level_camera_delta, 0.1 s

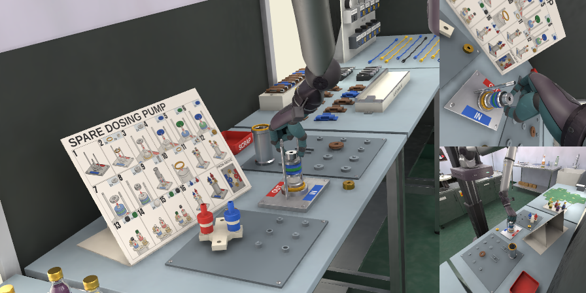R 114 455 1224, 15 96 25, -86 0 52, 17, tips 16 24 124, 15 67 125, 6 45 63, -9 41 57, -22 40 52. Base. Camera 1369, -4 32 95, 99 13 0

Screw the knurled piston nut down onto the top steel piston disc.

R498500495487447505501t500500500i500502500m500499506r499500502l500500503 B500500500
